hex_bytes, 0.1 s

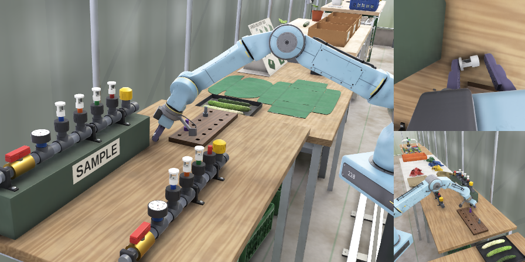R -103 554 1307, -47 88 2, 5 0 100, 43. Base. Camera 571, 2 37 93, 100 -5 0

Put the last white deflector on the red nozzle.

800800800800800800AE5800800800
